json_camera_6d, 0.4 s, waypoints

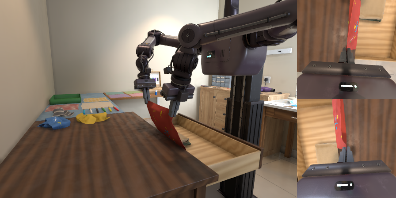R -7 13 883, 13 98 -15, -92 7 -38, 2. L 94 56 646, -13 87 47, 92 -7 38, 2. Base. Camera 451, 0 -99 -17
{"right": {"position": [-0.007, 0.013, 0.883], "rotation": [0.365, -0.188, -0.912, -0.922, 0.066, -0.383], "gripper": 0.002}, "left": {"position": [0.094, 0.056, 0.646], "rotation": [-0.365, -0.486, 0.794, 0.922, -0.068, 0.382], "gripper": 0.002}, "base": [0.000, 0.000, 0.000]}

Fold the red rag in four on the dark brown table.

{"right": {"position": [-0.035, 0.029, 0.873], "rotation": [0.366, -0.188, -0.911, -0.921, 0.065, -0.383], "gripper": 0.000}, "left": {"position": [0.065, 0.071, 0.636], "rotation": [-0.364, -0.487, 0.794, 0.922, -0.066, 0.382], "gripper": 0.000}, "base": [0.000, 0.000, 0.000]}
